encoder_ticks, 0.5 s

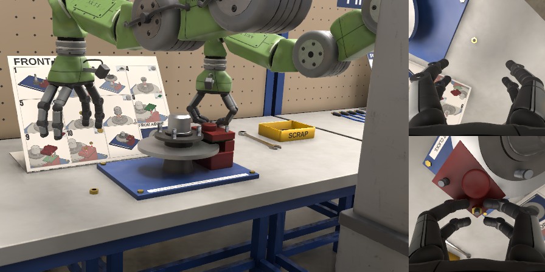R joints -12 14 31 59 132 131 98, 560 -92 104, 0 0 -100, 68 73 0, 21, tips 19 -19 130, 18 19 131, -18 19 130, -18 -19 130. L joints 12 -9 74 36 45 -126 -27, 521 291 143, 0 0 -100, -50 86 0, 105, tips 19 61 147, 18 -60 147, -18 -61 147, -18 61 147. Torso joints 847. Base. Camera -407 579 364, 81 -54 -24, -55 -84 5
1907,2204,2405,2721,3552,3539,3160,21,19,-19,130,18,19,131,-18,19,130,-18,-19,130,2182,1948,2894,2456,2555,610,1743,105,19,61,147,18,-60,147,-18,-61,147,-18,61,147,847,0,0,2048

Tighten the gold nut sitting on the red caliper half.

1944,2255,2375,2681,3571,3511,3142,22,18,-19,131,18,18,130,-18,18,130,-18,-19,130,2182,1948,2893,2456,2555,610,1743,106,19,61,147,18,-60,147,-18,-62,147,-18,61,147,847,0,0,2048
